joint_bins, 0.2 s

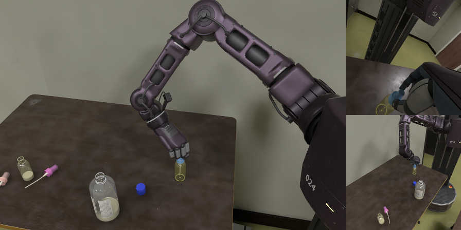R joints -46 130 3 100 -23 67 53, 326 -311 107, -16 -5 -99, -51 86 4, 9, tips 13 24 104, 13 55 105, 5 36 62, -8 34 55, -18 33 50. Torso joints 589. Camera 495 290 731, -19 -77 -61, -97 24 0

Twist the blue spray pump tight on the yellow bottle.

120 141 142 134 99 141 89 28 128 128 128 128 128 128 128 129 129 128 128 128 128 128 128 128
